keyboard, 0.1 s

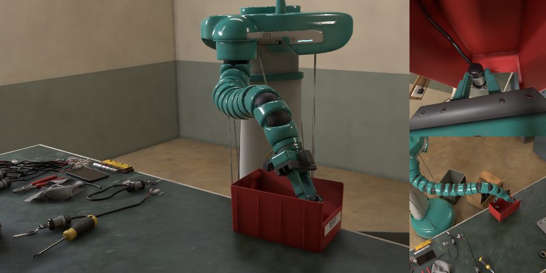R 231 449 1085, 27 77 -58, 67 28 69, 31. Camera 548, -1 25 97, 100 3 0

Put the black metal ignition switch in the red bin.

> a2 f11 s1 q1 x10
